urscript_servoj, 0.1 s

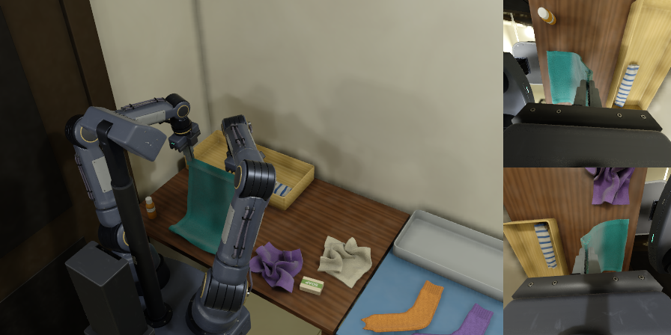R joints -31 28 11 85 -25 78 -43, 435 -7 266, 11 -1 -99, -99 0 -11, 4. L joints 0 9 13 95 -24 75 -73, 435 230 266, 10 0 -99, 99 0 10, 4. Torso joints 493. Base. Camera -607 -828 1376, 62 47 -63, 57 -82 -5
servoj([-0.5333, 0.4824, 0.1892, 1.4825, -0.4385, 1.3586, -0.7482]) # right
rq_move(245) # right
servoj([0.0065, 0.1615, 0.2186, 1.6574, -0.4146, 1.3151, -1.2781]) # left
rq_move(245) # left
set_torso([0.493])
set_base([0.000, 0.000, 0.0000])

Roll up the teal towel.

servoj([-0.4960, 0.5525, 0.1705, 1.4666, -0.4655, 1.2761, -0.7732]) # right
rq_move(255) # right
servoj([0.0190, 0.2536, 0.2027, 1.6378, -0.4449, 1.2240, -1.2712]) # left
rq_move(255) # left
set_base([0.000, 0.000, 0.0001])
